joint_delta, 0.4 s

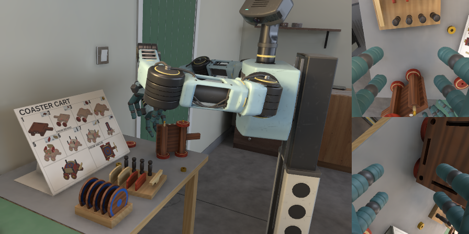R joints 92 38 -121 62 -34 87 55, 470 -205 78, -48 50 -72, -50 51 69, 56, tips 19 -36 131, 19 36 131, -19 36 131, -19 -36 131. L joints 96 32 -82 101 -83 100 58, 446 82 232, 0 -1 -100, 98 -22 0, 58, tips 19 37 130, 19 -37 131, -19 -37 131, -19 37 131. Torso joints 680. Base. Camera 157 1051 533, 17 -94 -28, -98 -20 5

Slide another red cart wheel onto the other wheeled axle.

R551398475467381427527506t500497500i500503500m500504500r500496500 L488567493493480497467499t500500500i500500500m500499500r500501500 B500500500
